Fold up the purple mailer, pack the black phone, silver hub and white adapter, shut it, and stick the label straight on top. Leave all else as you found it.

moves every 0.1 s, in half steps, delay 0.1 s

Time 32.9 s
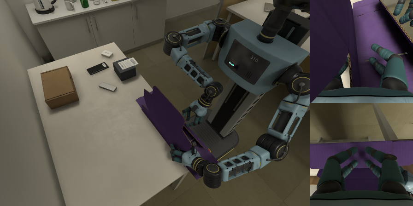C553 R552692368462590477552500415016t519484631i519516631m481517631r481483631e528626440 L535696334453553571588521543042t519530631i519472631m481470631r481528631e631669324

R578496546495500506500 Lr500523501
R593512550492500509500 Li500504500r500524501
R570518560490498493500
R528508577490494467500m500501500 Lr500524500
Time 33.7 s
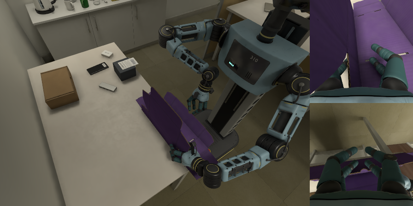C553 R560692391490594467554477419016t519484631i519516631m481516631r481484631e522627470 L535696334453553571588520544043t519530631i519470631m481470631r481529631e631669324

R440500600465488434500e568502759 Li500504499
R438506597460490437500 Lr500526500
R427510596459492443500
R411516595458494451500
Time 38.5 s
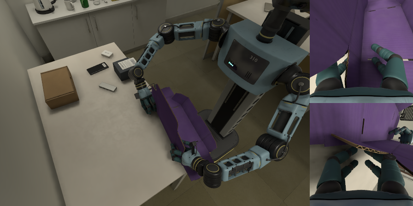C553 R507697385539570439538428442014t519484631i519514631m481516631r481484631e523635479 L535695334453553571588520543039t519530631i519475630m481470631r481537631e631669324

R518494471 Lr500520500
R490504523496500498500 Li500496501r500517500
R465510564488502491500t500495500i500507500m500505500r500495500 Lr500515500
R440508576482506483500i500508500 Lr500513501
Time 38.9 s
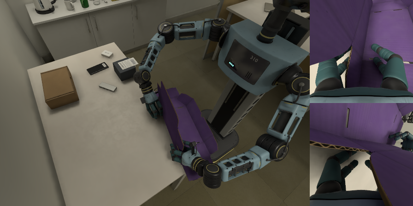C553 R510696382538573443540431439017t519484631i519517631m481517631r481484631e523634479 L535695334454553571588519543043t519530631i519471631m481470631r481539632e631669324

R428498570483512478500i500507500 Lr500512501
R456472571492522473500e513498553 Lr500510501
R494448582503534468500t500494500i500508499m500506500r500493500e522472592 Lr500509501
R522444596515548456500t500491500i500507500m500509500r500490500e533462616 Lr500507501
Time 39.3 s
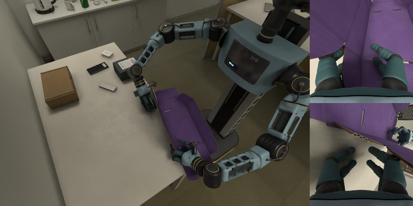C553 R502694394541563435527423442030t519479631i519524631m481521631r481479631e525635488 L535696334454553571588519543044t519530631i519469631m481470631r481538632e631669324

R530454603523560445500e542460619 Lr500505502
R524470605529568433500r500495500 Lr500504502
R518480604532572426500i500501500 Li500501500r500503502
R517488602532574423500 Lr500502502
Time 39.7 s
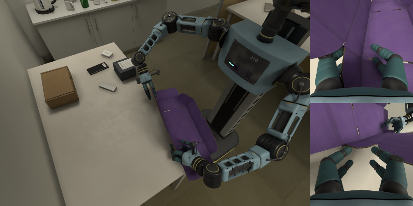C553 R505687408537561430490427432044t519471631i519530631m481529631r481471631e531631503 L536696334454554571588519543045t519530631i519469631m481470631r481537632e631669324

R519496601531576421500 Li500502500r500501501
R526512603528576421500 Li500503500r500500501
R533528603527576419500 Lr500499501
R540548605525576421500 Lr500498501
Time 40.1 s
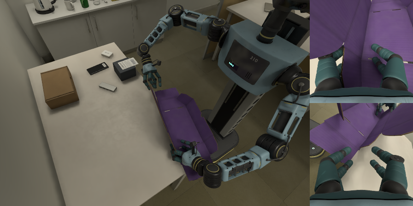C553 R509687428531558424430459441044t519470631i519531631m481530631r481470631e544627520 L536696334454554571589519543045t519530631i519468631m481470631r481536632e631669324

R543556600523572425500 Li500504499r500496501
R534548572516552445500 Lr500495501
R519528538509528468500 Lr500494501
hold
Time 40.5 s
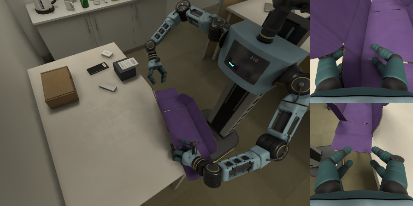C553 R515693442524556421406494467045t519470631i519531631m481530631r481470631e553625527 L536696334454554571589519543044t519530631i519469631m481470631r481535632e631669324

Lr500493500
Li500504499r500492500
Li500504500r500491500
Lr500490500
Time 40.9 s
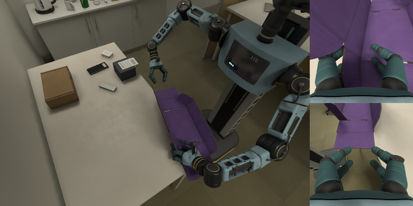C553 R516695444523556420404500472045t519470631i519531631m481530631r481470631e554625528 L536696334454554571588519543044t519530631i519469631m481470631r481535631e631669324

R496502495 Li500504500m500500499r500490500
R494504495 Lr500489500
Lr500488500
R494504495 Lr500487500
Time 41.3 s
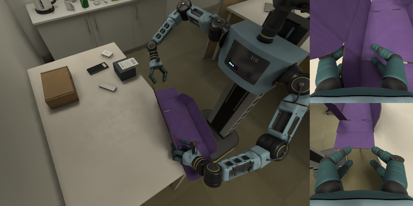C553 R515695443523556420404499471045t519470631i519531631m481530631r481470631e553625527 L536696334454554571588519543044t519530631i519470631m481470630r481534631e632669324

hold
Lm500500501r500486500
Lr500485499
hold
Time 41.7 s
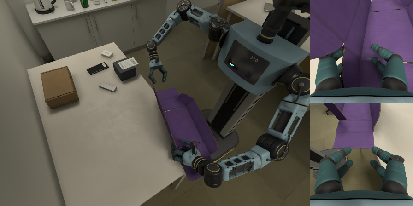C553 R515695443523556420404499471045t519470631i519531631m481530631r481470631e553625527 L536696334454554571588519543044t519530631i519470631m481470631r481534631e632670324

R502496489500496507500t500505500i500495500m500495500r500505500 Lr500484499
R521480469497482532500 Lr500484499
R537464449493468560500t500505500i500495500m500495500r500505500 Lr500483498
R542456433492456582500t500504500i500493499m500493499r500507499
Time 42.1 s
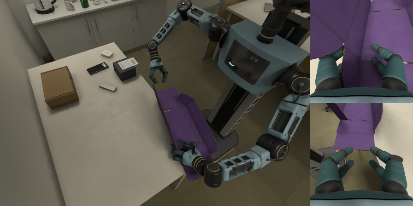C553 R517693441522557421406491467037t519474631i519527631m481526631r481474631e554625528 L536696335454554571588519543044t519530631i519470631m481470631r481533631e632670324

R532458426489450588500t500501500i500498500m500499500r500501500 Li500504499r500482498
R506466418487440582500i500499500 Lr500482498
R474474412487432572500m500501500 Lr500482498
R436480405487426562500r500499500 Lr500481498
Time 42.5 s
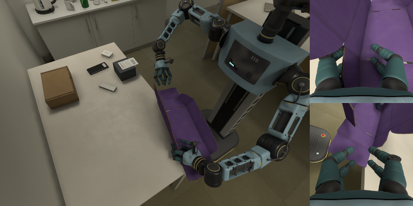C553 R521686428518562423439446442032t519476631i519524631m481524631r481476631e553625527 L537696335454554571588519543043t519530631i519470631m481470631r481532631e632670324

R414486400489424558500e388518402 Li500504500
R417490400491424554500 Lr500481498
R439500403492432549500 Lm500501500
R472524411494454532500 Lr500481498
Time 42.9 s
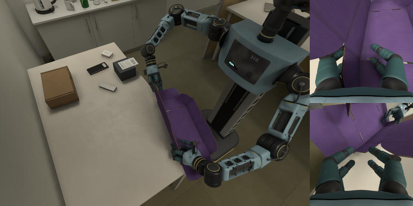C553 R509684414529565430487430430032t519476631i519524631m481524631r481476631e536627511 L536696335454554571588519543043t519530631i519471631m481470631r481532631e632669324

R502548420
R517560430 Lr500480497
R521556442502506503500 Li500503499
R517540457508522501500
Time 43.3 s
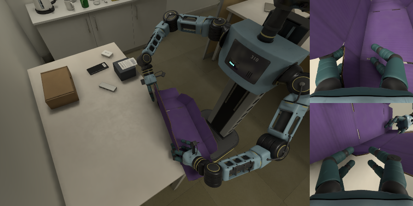C553 R511691402532566432499428430032t519476631i519524631m481524631r481476631e530631501 L536696335454554571588519543043t519530631i519470631m481470631r481531631e632669324

R511524469514538505500
R502512479519554506500e500470507 Lr500480497
R496504481518558507500e498460504 Li500503500
R490498483514550509500
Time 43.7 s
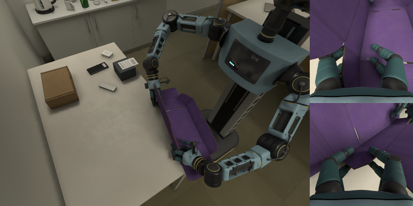C553 R512695398513573433484435426032t519476631i519524631m481524631r481476631e530628501 L536696335454554571588519543044t519530631i519470631m481470631r481528631e632669324

R488496484512538509500 Lr500483497
R487496482510530510500 Lr500488497
R487496482510528510500i500502500 Lr500492498
R486498481508528511500 Lr500496499
